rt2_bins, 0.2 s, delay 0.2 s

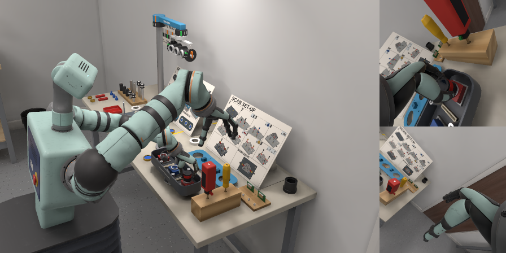R 390 -404 1263, 0 1 -100, 100 0 0, 81, tips 13 -10 103, 18 89 104, 3 90 105. L 501 -55 894, 0 1 -100, -90 44 1, 26, tips 14 -17 104, 17 -56 105, 4 -56 105. Base. Camera -110 -1119 1746, 45 77 -46, 87 -50 1

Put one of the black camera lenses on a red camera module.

0 128 128 128 128 128 128 0 128 128 128 128 128 128 128 128 128 127 128 127 127 128 51 218 128 128 128 128 128 128 128 128 128 128 128 128
